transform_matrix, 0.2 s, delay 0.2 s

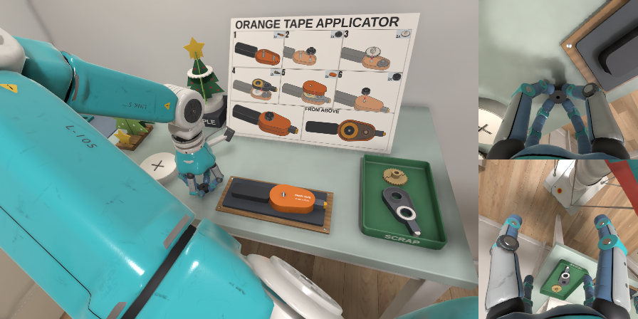R 286 43 152, 0 0 -100, 0 100 0, 126, tips 0 -73 123, 72 0 123, 0 72 123, -72 0 123. L 263 592 16, 0 1 -100, 39 -92 -1, 21, tips 0 17 122, 17 0 122, 0 -18 122, -17 0 122. Camera 17 249 465, 55 49 -68, 57 -81 -12
right matrix: -1.000 -0.001 -0.002 0.286 -0.001 1.000 0.000 0.043 0.002 0.000 -1.000 0.152; gripper: 0.126; thumb: 0.000 -0.073 0.123; index: 0.072 0.000 0.123; middle: 0.000 0.072 0.123; ring: -0.072 0.000 0.123
left matrix: 0.919 0.394 -0.003 0.263 0.394 -0.919 0.006 0.592 0.000 -0.007 -1.000 0.016; gripper: 0.021; thumb: 0.000 0.017 0.122; index: 0.017 0.000 0.122; middle: 0.000 -0.018 0.122; ring: -0.017 0.000 0.122

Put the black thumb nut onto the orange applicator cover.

left matrix: 0.915 0.403 -0.004 0.265 0.403 -0.915 0.006 0.590 -0.001 -0.007 -1.000 0.045; gripper: 0.005; thumb: 0.000 0.005 0.116; index: 0.000 0.000 0.114; middle: 0.000 0.000 0.113; ring: 0.000 0.000 0.113
